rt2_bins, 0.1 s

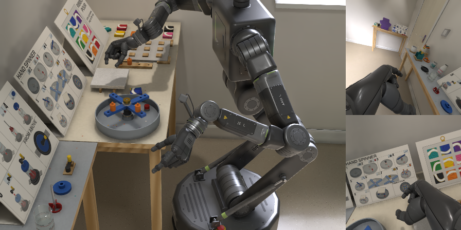R 493 -168 152, 48 59 -64, 78 -63 0, 20, tips 15 22 124, 15 71 125, 6 44 74, -10 40 66, -22 39 60. L 411 497 165, 82 -10 -57, -12 -99 0, 60, tips 15 4 124, 15 -98 125, 6 -43 75, -10 -40 66, -21 -39 60. Base. Camera 570 1677 1162, -15 -81 -57, -98 18 0

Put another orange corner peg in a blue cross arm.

0 122 110 124 128 128 127 201 128 128 128 128 128 128 128 128 128 128 128 128 128 128 128 128 128 128 128 128 128 95 128 128 128 128 128 128 128 128 128 128 128 128 128 128 128 128 128 128
